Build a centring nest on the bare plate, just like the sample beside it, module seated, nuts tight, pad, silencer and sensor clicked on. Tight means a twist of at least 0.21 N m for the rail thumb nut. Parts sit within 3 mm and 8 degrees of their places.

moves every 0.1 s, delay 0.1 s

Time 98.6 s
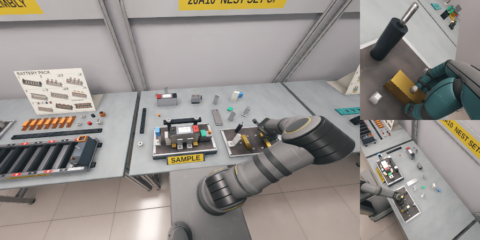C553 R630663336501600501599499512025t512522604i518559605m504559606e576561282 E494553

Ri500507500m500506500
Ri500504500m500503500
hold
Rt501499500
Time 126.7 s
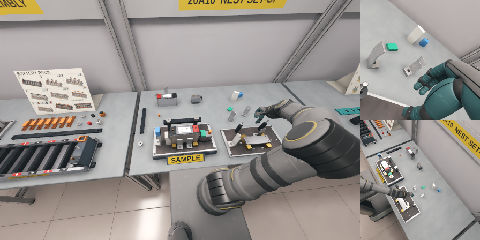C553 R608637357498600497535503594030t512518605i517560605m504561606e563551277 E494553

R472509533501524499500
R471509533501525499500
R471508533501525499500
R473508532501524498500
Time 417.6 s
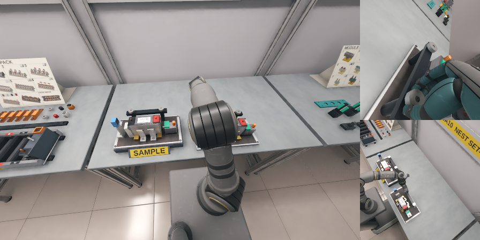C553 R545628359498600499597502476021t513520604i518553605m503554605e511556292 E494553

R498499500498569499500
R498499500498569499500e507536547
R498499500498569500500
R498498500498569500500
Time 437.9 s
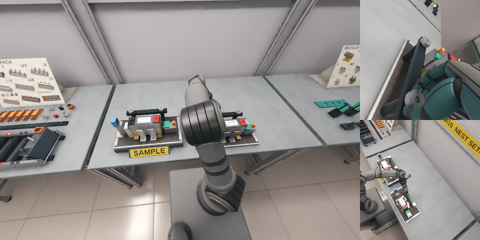C553 R545629359499600499593501462021t513520604i518553605m503554605e509559295 E494553

R498500499499569500500
R498500500499570500500e514532544
R498500500498570500500
R498500500498568500500e527516528
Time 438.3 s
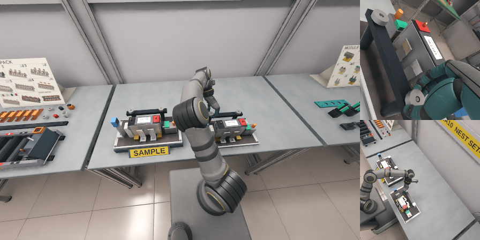C553 R545629359499600499538499407021t513520604i518554605m503554605e511571310 E494553

R498499500498551501500
R498499501499530501500
R498499501t501517496i499492498m501493497
hold
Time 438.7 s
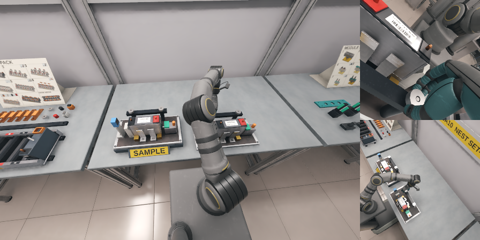C553 R544629358499600497485497401021t513521604i518554605m503554605e516573315 E494553

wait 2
Rt501510498i500495499m500495499
Rt500502500i500499500m500499500
Rt500499500i500501500m500501500
Rt500499500i500502500m500501500
Rt500498500i500502500m500502500
Rt500498500i500503500m500503500
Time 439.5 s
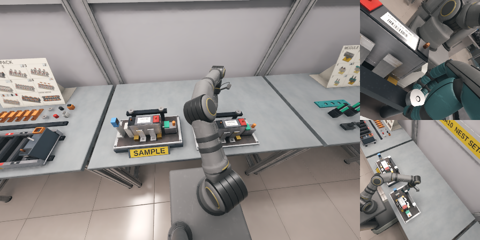C553 R544629358498600497483497402025t513519604i518556605m503556606e517573315 E494553

Rt500493500i500508500m500509500
Ri500509500
Rt500496500i500506500
Rt500499500
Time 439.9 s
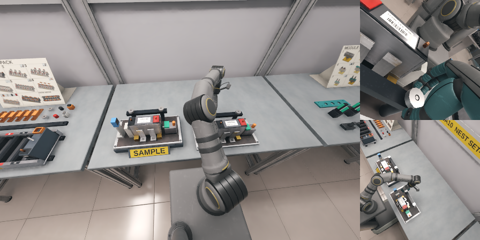C553 R544629358498600498483497401039t513513604i518564605m503564606e516573314 E494553

hold
hold
R501500500500497500500
R501500500501490500500
R501500500501478501500e487501495
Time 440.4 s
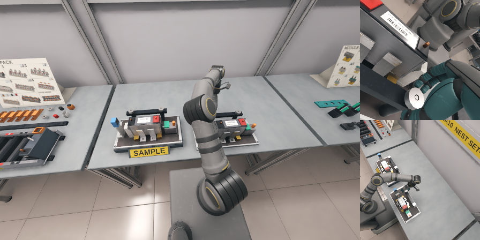C553 R544629358498600498487498401040t512512604i518565605m503565606e516573314 E494553

R500499500501460501500
R500500501501445501500
R500499501501435500500e476481469
R501499501501431500500
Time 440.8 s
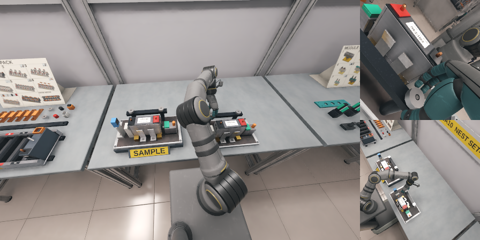C553 R544629359498600499538500408040t512512604i518565605m503565606e509571309 E494553

R501499501501430500500e488467453
R500499501501430501500
R500499501501430501500
R500500501501430501500e523460445
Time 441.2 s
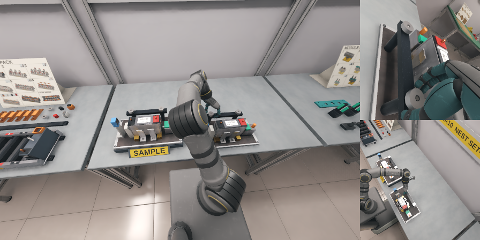C553 R544628359497600498593502462040t512512604i518565605m503565606e507559293 E494553

R499500501502430500500
R499500501502430501500e563462450
R499501501501430501500
R498503500501430502500e613483465
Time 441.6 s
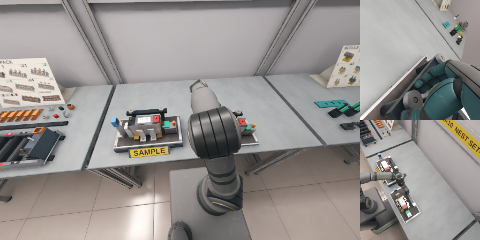C553 R545628359498600498592502540040t512513604i518565605m503565606e524547276 E494553

R497504500501430502500
R497502501502430502500
R498499501503430502500
R499499501503430502500
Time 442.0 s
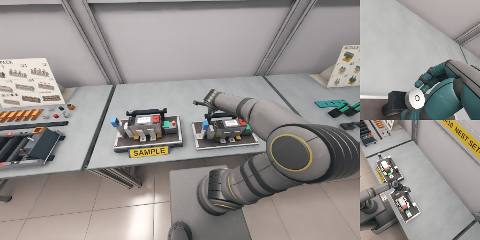C553 R543629359498600497535504594040t512513604i518565605m503565606e561549267 E494553

R500499500503431501500
R501500500503431501500
R501501500502431501500
R500502500501430502500
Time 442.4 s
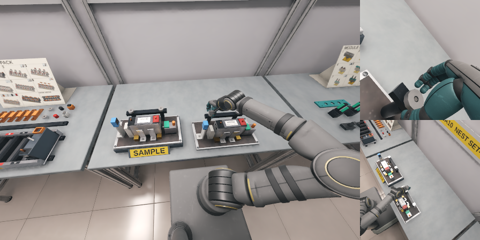C553 R543628359499600498459501591040t512513604i518565605m503565606e591573267 E494553

R499502500501430502500
R499502500501429502500e513562552
R500501499502429502500
R500501499501429502500
